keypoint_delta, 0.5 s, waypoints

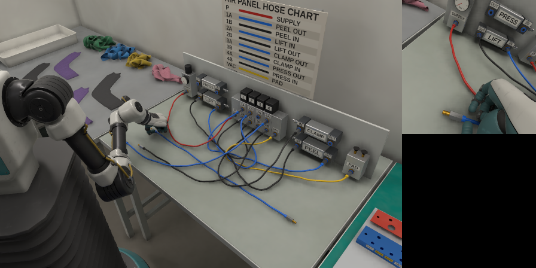R -256 846 1078, -12 98 16, 82 1 57, 6, tips 17 32 107, 18 63 108, 7 43 75, -10 40 66, -21 39 59. Base. Camera 854, -5 63 78, 100 7 0

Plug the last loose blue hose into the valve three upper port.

R499516500506501505495500498t500504500i500495500m500501500l500500500 B500500500
